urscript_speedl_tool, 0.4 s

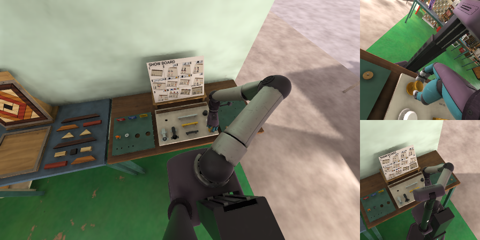R 236 811 402, 0 100 -2, 0 -2 -100, 25, tips 15 26 124, 23 65 125, 6 65 126, -10 43 56, -22 42 51. Base. Head -12 60. Camera 1753, 0 87 50, 100 0 0

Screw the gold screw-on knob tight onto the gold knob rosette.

speedl(in_tool([0.000, 0.000, 0.015, 0.00, 0.00, 0.00]), a=5)
rq_move(229)
set_thumb([0.000, 0.000, 0.000])
set_index([0.000, 0.000, 0.000])
set_middle([0.000, 0.000, 0.000])
set_ring([0.000, 0.000, 0.000])
set_little([0.000, 0.000, 0.000])
set_base([0.000, 0.000, 0.000])
set_head([0.00, 0.00])
